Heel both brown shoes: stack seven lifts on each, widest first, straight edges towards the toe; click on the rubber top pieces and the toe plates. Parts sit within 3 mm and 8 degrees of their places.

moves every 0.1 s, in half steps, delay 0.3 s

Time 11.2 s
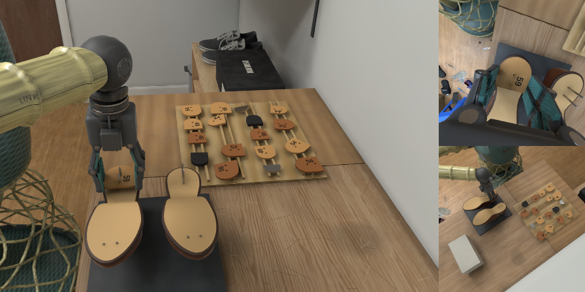C535 R459631408500600500599500514058e395561306

hold
hold
R500500500500500502513
R500498500
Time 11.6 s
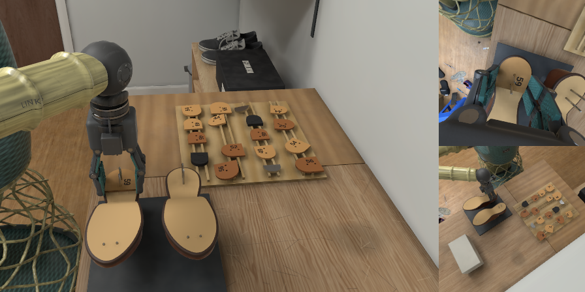C535 R459632408501600500599499514058e395562306

R500490500
R500478502500500500492
R504462504
R510452506498496500500
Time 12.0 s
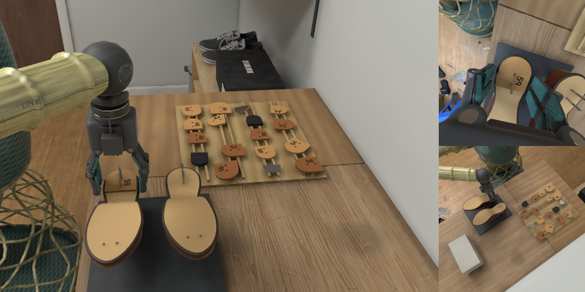C535 R459632408500600500599500514071e395562306

R523452513500488500500
R537460520500478500500e529478523
R557478527500472500500e550478532
R574492537500468500500e564476543
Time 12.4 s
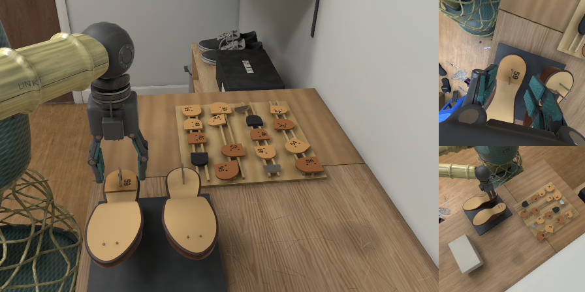C535 R460624408500600500599500517064e395558308

R586498544500466500500e575476553
R594500548500466500500e579480558
R598502548500466498500e577484561
R598502548500466498500e575492559
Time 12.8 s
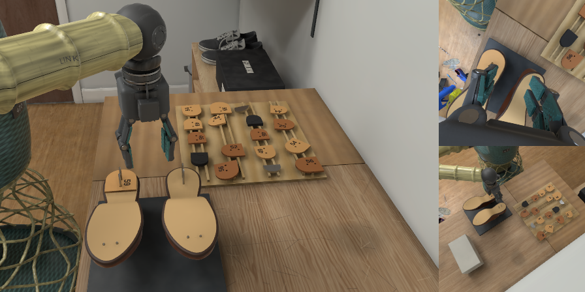C535 R474619415499600500592501538064e405553315

R596506548500466498500e575498561
R596516548502466498500e573506561
R596526548502466498500e571514561
R594534546500466498500e571520561
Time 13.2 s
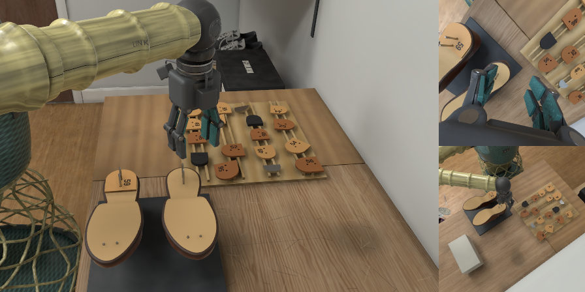C535 R498620426499600499577501563064e427549331

R592540544500466498500e569526561
R590544544500466498500e565530561
R590546544502464498500e561534563
R590544544502466498500e559536565
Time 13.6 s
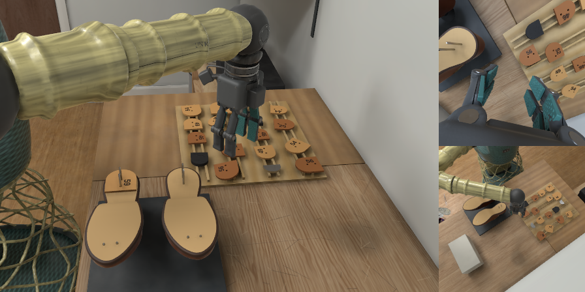C535 R517625435499600500561501579064e439552342

R590542544500466496500e557538567
R588542542500466496500e553540568
R580540538500466498500e547540564
R572536533500466498500e541538560
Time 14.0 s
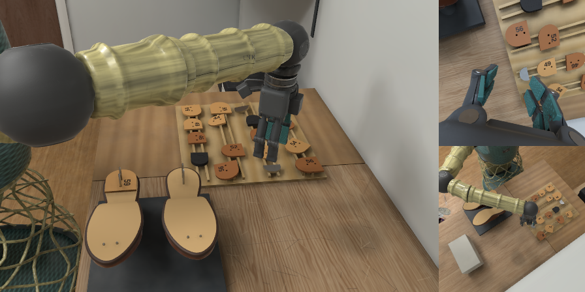C535 R537635444499600500538500593064e454559356

R561530529500466498500e532534553
R551526526500466498500e526532545
R541520520500466496500
R533516515500470498500
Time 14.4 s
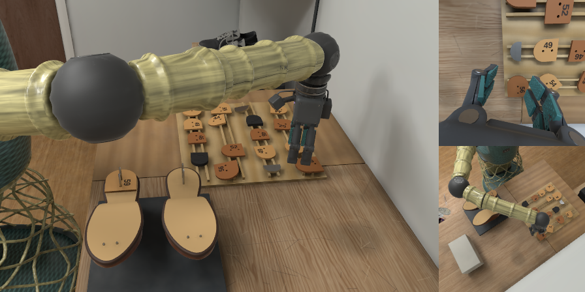C535 R554643452499600500512500599064e465568371

R522508509500478498500
R512506505500486498500
R506502502
hold
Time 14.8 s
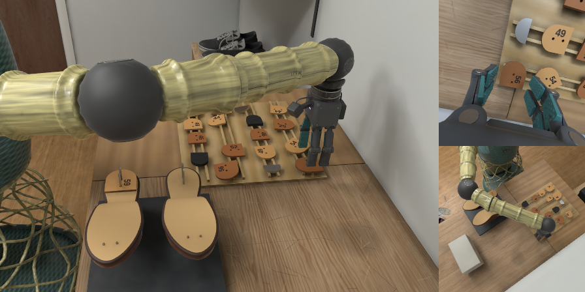C535 R562647456499600500488500599064e470574381

hold
hold
R500508502500498500500
R500518504500496500500
R500524504500496500500
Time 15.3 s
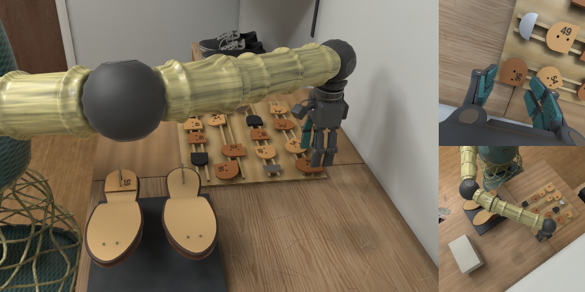C535 R564648457500600500484500599064e471575382

R500524502
R500520500e504518498
R500514500e502512498
Re500504498
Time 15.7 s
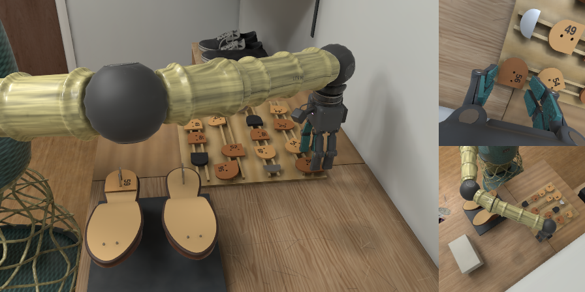C535 R564651457500600500482500598064e472576383

R500500502
hold
hold
R500498500500500500482
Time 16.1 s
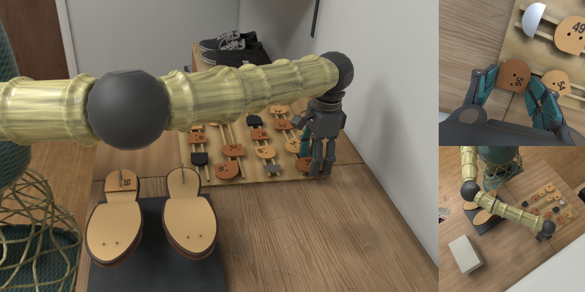C535 R564654457500600500482500598064e472578382

hold
hold
hold
hold
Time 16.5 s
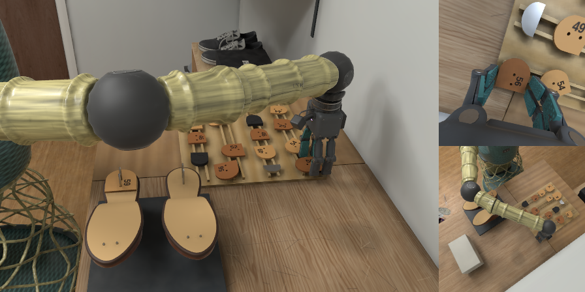C535 R564654457500600500482500598064e472578382

hold
R500492500
R498482500
R492468496500502500500
R480458491500506500500
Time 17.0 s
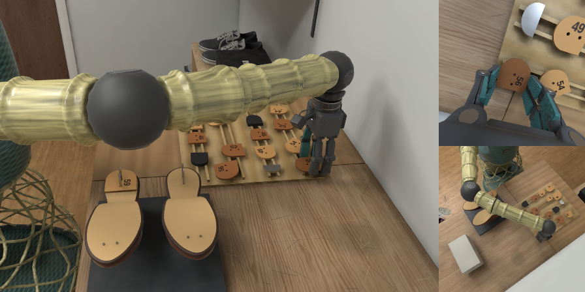C535 R564654457500600500482500598056e472578382

R459454480500514500500e478470457
R439454471500524500500
R424456463500532502500
R416456460500536502500e453458426
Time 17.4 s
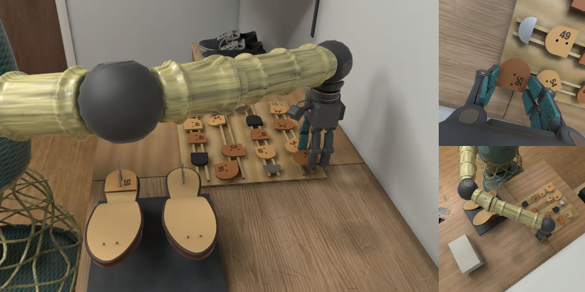C535 R561647456500600500485500599056e470574380

R412458458500538502500e448464422
R412458456500540502500
R412456456500540502500
R410456458500540502500e441464435
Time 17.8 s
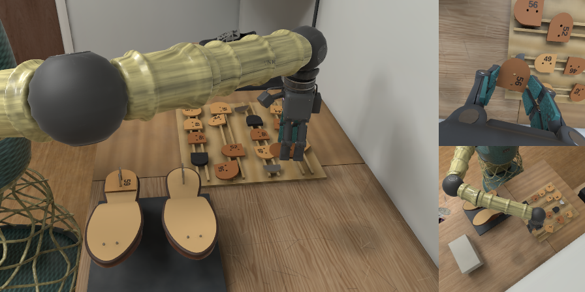C535 R544637448501600500510500600056e461565365

R410458458500540504500e439472435
R412460456500540504500e437472439
R410462456500540502500e433474439
R408466456500540502500e431478439
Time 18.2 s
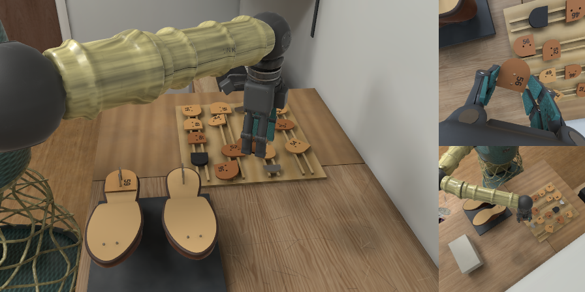C535 R524628439501600500539500592056e448556350

R406476454500538502500e429486439
R406486454500538502500e429494439
R406494454500540502500e429500441
R406498454498540502500e429506443
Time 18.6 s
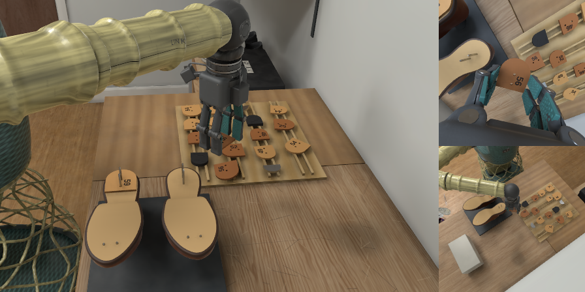C535 R504620429501600500565499576056e433551336

R408498456498540502500e429510445
R414498458500540502500e430514449
R424500463500540502500e436514457
R433500469500538502500e444516463
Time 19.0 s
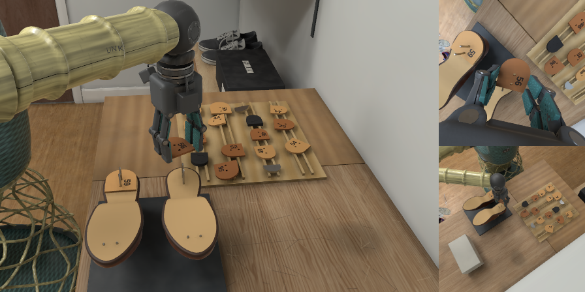C535 R481619418501600500586499550056e412551319

R443500473500534502500e450516468
R451504476500530502500e459516474
R463506482498520502500e471516481
R473508487498510502500
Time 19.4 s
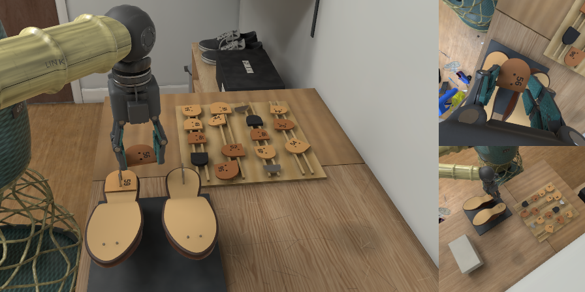C535 R467619412501600500596499527056e402554312

R484508495
R492508496
hold
hold
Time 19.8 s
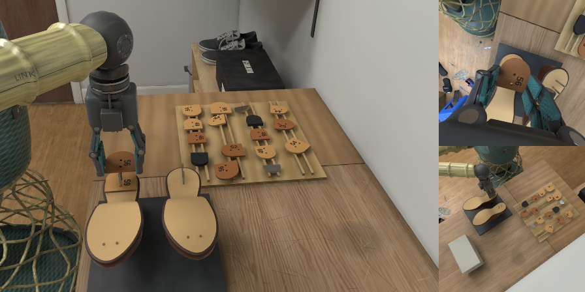C535 R459621408500600500599500514056e394558308

hold
R500502502
R500506500
R500510500
R500510502
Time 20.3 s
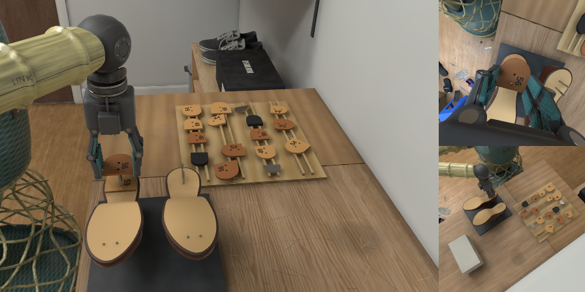C535 R459622407500600500599500514056e394559307

R500514502
R498520502
R498526500
R500528500
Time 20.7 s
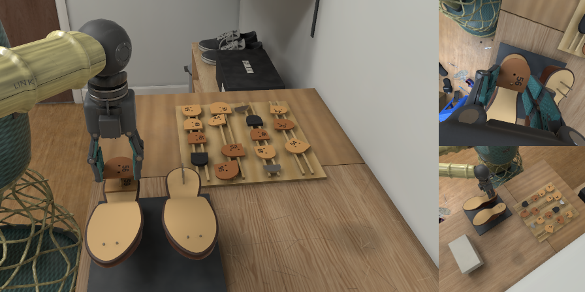C535 R459624407500600500599500515056e394559307

R500524500
R500516500
hold
R500502500
